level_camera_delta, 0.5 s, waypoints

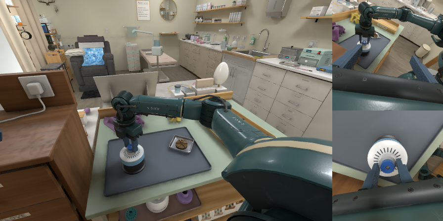R -144 438 442, 1 100 0, 81 -1 -59, 39. L -300 184 171, 76 35 54, 61 -10 -79, 110. Base. Camera 1357, 0 51 86, 100 0 0

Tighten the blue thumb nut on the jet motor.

R500499500499371501500 L500500500 B500500500
